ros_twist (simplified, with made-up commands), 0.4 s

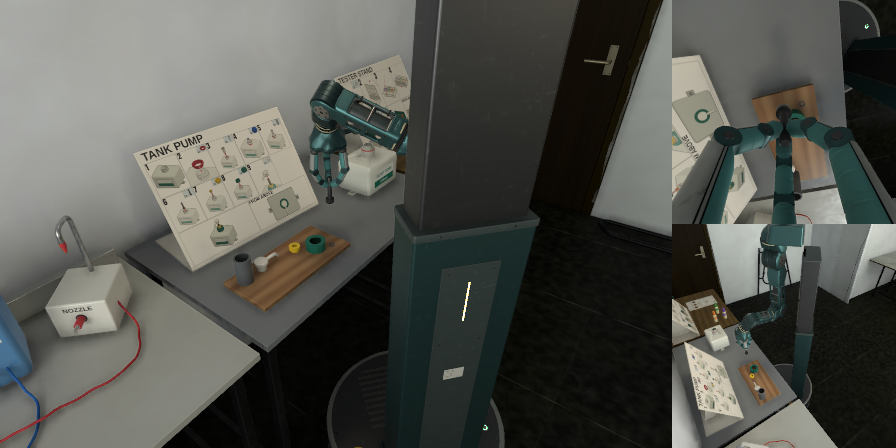R 247 187 177, -1 1 -100, -100 9 1, 5, tips 0 -10 151, 10 6 151, -9 5 152. Base. Camera -737 350 692, 83 -15 -54, -20 -98 -3

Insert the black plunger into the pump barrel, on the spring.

twist: {linear: {x: 0.183, y: -0.115, z: 0.068}, angular: {x: -0.01, y: 0.01, z: -0.05}}
gripper: {position: 0.033}
thumb: {thumb_x: 0.000, thumb_y: 0.000, thumb_z: 0.000}
index: {index_x: 0.000, index_y: 0.000, index_z: 0.000}
middle: {middle_x: 0.000, middle_y: 0.000, middle_z: 0.000}
cmd_vel: {linear: {x: 0.000, y: 0.000}, angular: {z: 0.000}}
